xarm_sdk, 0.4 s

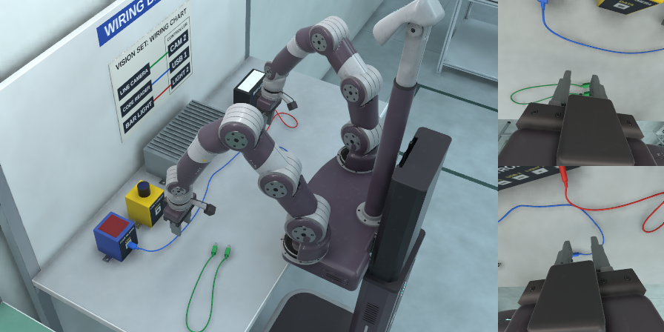R 417 -249 952, 10 10 -99, 1 -99 -10, 38. L 414 257 951, 11 -10 -99, 0 -99 10, 38. Base. Camera -277 1141 2312, 33 -62 -71, -87 -49 2
right.set_servo_cartesian([416.5, -249.0, 951.8, -174.1, -5.7, -0.1])
right.set_gripper_position(340)
left.set_servo_cartesian([413.6, 257.3, 951.0, 174.0, -6.4, 0.7])
left.set_gripper_position(342)
base.move(0.0, 0.0, 0.0)

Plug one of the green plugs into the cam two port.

right.set_servo_cartesian([416.1, -249.1, 952.1, -174.1, -5.7, -0.1])
left.set_servo_cartesian([413.2, 257.2, 951.3, 174.0, -6.4, 0.7])
base.move(-22.3, 11.4, 0.4)
